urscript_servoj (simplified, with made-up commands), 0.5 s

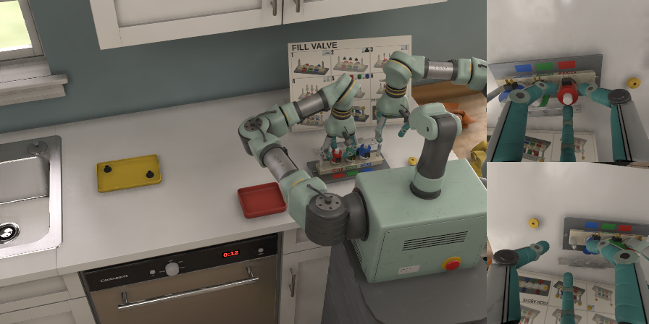R joints 104 29 -91 104 -114 113 149, 472 -108 137, 0 0 -100, 36 93 0, 67, tips 0 -41 146, 36 20 147, -36 21 147. L joints 84 20 -74 103 -141 133 152, 465 51 87, -1 0 -100, -48 88 0, 40, tips 0 28 146, 24 -14 147, -24 -14 147. Torso joints 370. Base. Camera -803 542 1312, 72 -11 -69, -17 -99 -2
right: servoj([1.8130, 0.5064, -1.5958, 1.8109, -1.9943, 1.9667, 2.6037])
right: rq_move(135)
right: set_thumb([0.000, -0.041, 0.146])
right: set_index([0.036, 0.020, 0.147])
right: set_middle([-0.036, 0.021, 0.147])
left: servoj([1.4731, 0.3464, -1.2839, 1.7946, -2.4583, 2.3181, 2.6527])
left: rq_move(184)
left: set_thumb([0.000, 0.028, 0.146])
left: set_index([0.024, -0.014, 0.147])
left: set_middle([-0.024, -0.014, 0.147])
set_torso([0.370])
set_base([0.000, 0.000, 0.0000])

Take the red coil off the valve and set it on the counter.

right: rq_move(170)
right: set_thumb([0.000, -0.035, 0.147])
right: set_index([0.028, 0.016, 0.146])
right: set_middle([-0.028, 0.017, 0.146])
left: servoj([1.4698, 0.3461, -1.2844, 1.7978, -2.4607, 2.3169, 2.6559])
left: rq_move(229)
left: set_thumb([0.000, 0.020, 0.147])
left: set_index([0.018, -0.010, 0.147])
left: set_middle([-0.017, -0.009, 0.147])
set_base([0.000, 0.000, 0.0001])
